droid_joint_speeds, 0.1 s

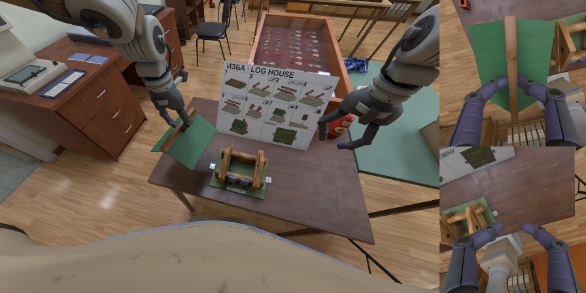R joints 133 37 -119 120 -73 28 -72, 342 -271 254, 0 0 -100, -50 -87 0, 28, tips 0 -23 146, 0 22 146. L joints 131 15 -127 109 -51 28 -109, 377 155 224, 2 -5 -100, -36 -93 4, 8, tips 0 13 145, 0 -11 146. Torso joints 523. Base. Head 5 57. Camera 90 5 579, 54 5 -84, 9 -100 0

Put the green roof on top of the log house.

[0.00, 0.00, 0.00, 0.00, 0.00, 0.00, 0.00, 0.78, 0.000, 0.000, 0.000, 0.000, 0.000, 0.000, 0.31, -0.05, 0.04, 0.21, 0.10, 0.21, -1.38, 1.00, 0.000, 0.000, 0.000, 0.000, 0.000, 0.000, 0.000, 0.000, 0.000, 0.00, 0.00, 0.00]
